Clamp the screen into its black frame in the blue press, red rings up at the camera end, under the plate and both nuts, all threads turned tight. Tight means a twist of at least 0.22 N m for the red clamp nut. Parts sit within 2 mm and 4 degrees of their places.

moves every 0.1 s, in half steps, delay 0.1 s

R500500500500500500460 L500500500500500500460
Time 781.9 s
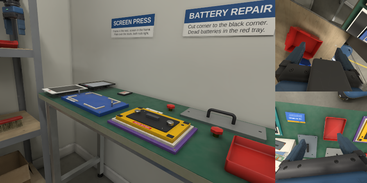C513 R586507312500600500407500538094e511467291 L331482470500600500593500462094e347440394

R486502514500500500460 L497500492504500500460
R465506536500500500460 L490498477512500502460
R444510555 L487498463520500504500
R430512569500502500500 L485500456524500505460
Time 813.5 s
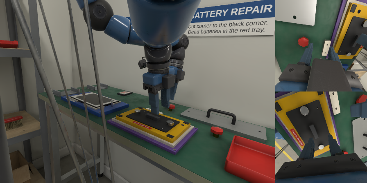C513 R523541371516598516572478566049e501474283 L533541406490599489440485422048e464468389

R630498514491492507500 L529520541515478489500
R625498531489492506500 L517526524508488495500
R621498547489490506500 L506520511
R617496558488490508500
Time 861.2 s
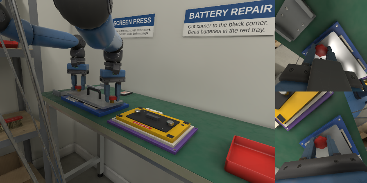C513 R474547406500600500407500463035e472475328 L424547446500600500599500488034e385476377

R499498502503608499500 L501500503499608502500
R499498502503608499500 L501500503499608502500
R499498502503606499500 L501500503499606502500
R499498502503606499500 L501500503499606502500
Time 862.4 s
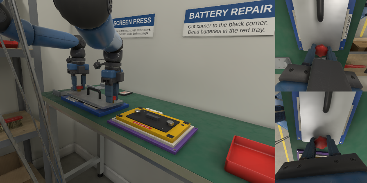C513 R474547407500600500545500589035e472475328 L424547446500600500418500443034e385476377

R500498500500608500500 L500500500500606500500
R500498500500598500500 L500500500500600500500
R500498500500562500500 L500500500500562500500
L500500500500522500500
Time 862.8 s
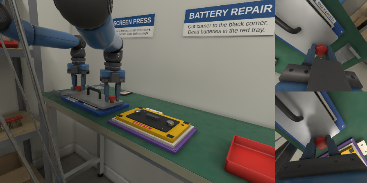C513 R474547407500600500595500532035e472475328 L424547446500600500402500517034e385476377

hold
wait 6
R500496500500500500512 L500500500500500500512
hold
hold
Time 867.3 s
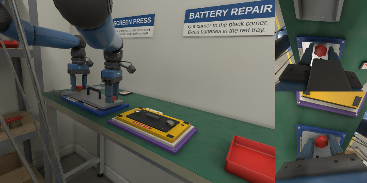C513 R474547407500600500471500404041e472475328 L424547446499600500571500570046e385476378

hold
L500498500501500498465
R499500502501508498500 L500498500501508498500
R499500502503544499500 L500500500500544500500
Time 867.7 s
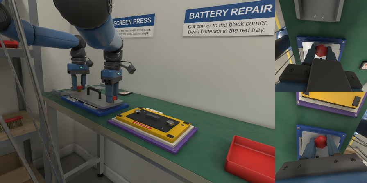C513 R474547407500600500471500404035e472475328 L424547446500600500571501570034e385476378

R499500502502580501500 L500500500501580498500
R499500502500598500500 L500500500501598498500
R499500502500602500500 L500500500500602500500
R500500500503602499500 L500500500500600500500
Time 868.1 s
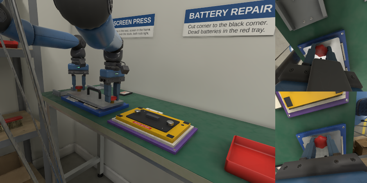C513 R474547407500600500428500431035e472475328 L424547446499600500596501526034e385476377

R500500500500600500500 L500500500500600500500
R500500500500600500500 L500500500500602500500
R499500502501602498500 L500500500500602500500
R499500502500602500500 L500500500500602500500
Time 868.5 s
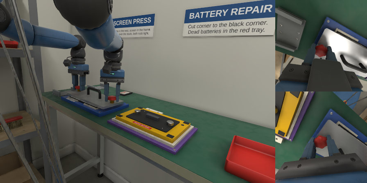C513 R474547407500600500400500500035e472475328 L424547446500600500588501452034e385476377

R499500502500602500500 L500500500500602500500
R499500502500602500500 L500500500500602500500
R499500502500602500500 L500500500500602500500
R499500502500602500500 L500500500499602502500
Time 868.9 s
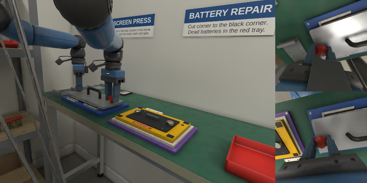C513 R474547407500600500428500570035e472475328 L424547446500600501530501405034e385476377

R497500501500602500500 L500500500499600502500
R497500501500600500500 L500500500499600502500
R497500501500600500500 L500500500499602502500
R497500501500602500500 L500500500499602502500
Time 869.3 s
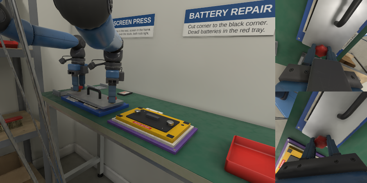C513 R474547407500600500496500600035e472475328 L424547446500600501456501410034e385476377

R497500501500602500500 L499500502499602502500
R499500502500602500500 L499500502499602502500
R499500502500596500500 L499500502499596502500
R499500502500560500500 L499500502499560502500
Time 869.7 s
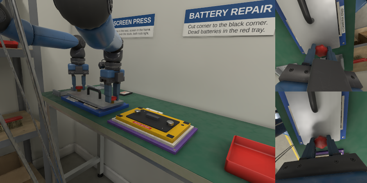C513 R474547407500600500566500575035e472475328 L424547446500600500406500466034e385476377

R499500502500524500500 L499500502499524502500
hold
hold
R499500502502520501500 L500500500502520501500
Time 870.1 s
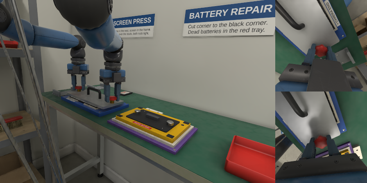C513 R474547407500600500583500556035e472475328 L424547446500600500400500490034e385476377

R499500502502532501500 L500500500502532501500
R499500502500524500500 L500500500500526500500
R500500500500512500500
hold
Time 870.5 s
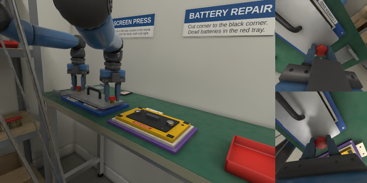C513 R474547407500600500590500544035e472475328 L424547446500600500400500504034e385476377

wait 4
R501502498
hold
hold
R501502498500502500514 L500500500500502500514
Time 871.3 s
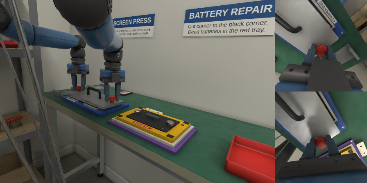C513 R474547407500600500590500543034e472475328 L424547446500600500400500505034e385476377

hold
hold
hold
hold
L500498500
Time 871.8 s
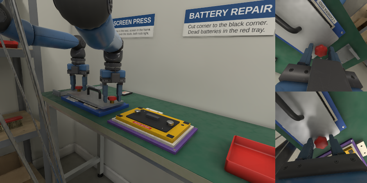C513 R474548407500600500591500542048e472475328 L424547446500600500400500506048e385476377

R500482500 L500482500
R500454500 L500454500
R500428496 L496428499
R498412489 L491410496
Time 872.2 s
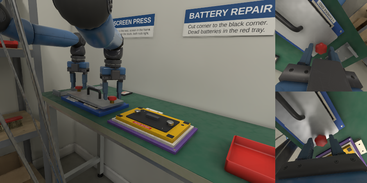C513 R474543407500600501591500542048e472475327 L424543446500600500400500506048e385476377

R498414484 L487414495
R498434484 L486434492
R498460489 L488462493
R498484495498500499500 L494484498
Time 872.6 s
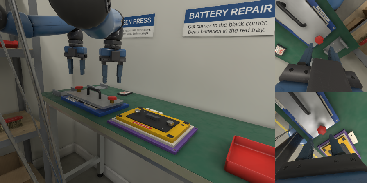C513 R473526404500600501591500542048e472475324 L422525445500600501400500506048e384475375

hold
hold
hold
R501500498
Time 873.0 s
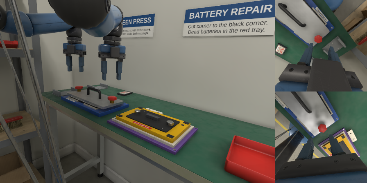C513 R473524403500600500591500542048e472475324 L421523445500600500400500506048e384475375

hold
hold
hold
hold
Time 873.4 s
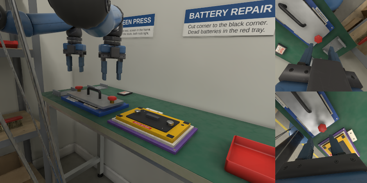C513 R473524403500600500591500542048e472475324 L421523444500600500400500506048e384475375

hold
hold
hold
hold
